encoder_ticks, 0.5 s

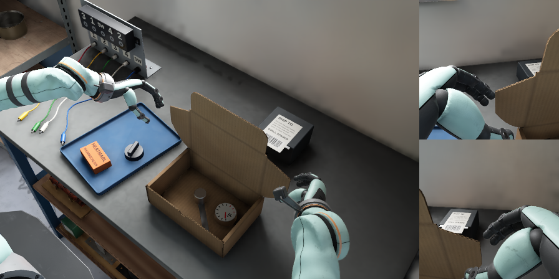R joints 25 63 -23 101 85 -44 62, 534 -268 215, 14 71 -69, 98 -18 1, 44, tips 13 11 104, 18 67 105, 3 68 105. L joints 34 41 -33 116 51 -73 106, 507 97 209, 16 -66 -74, -97 -25 1, 44, tips 12 -11 104, 17 -68 105, 4 -68 106. Torso joints 318. Base. Camera 63 -451 928, 49 41 -76, 65 -76 1
2336,2766,1787,3200,3019,1547,2758,44,13,11,104,18,67,105,3,68,105,2430,2518,1674,3362,2630,1220,3254,44,12,-11,104,17,-68,105,4,-68,106,318,0,0,2048

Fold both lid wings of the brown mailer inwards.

2417,2732,1752,3113,3104,1499,2661,44,12,11,104,18,67,105,3,68,105,2486,2519,1673,3237,2702,1348,3106,44,12,-10,104,18,-67,105,4,-68,106,318,0,0,2048
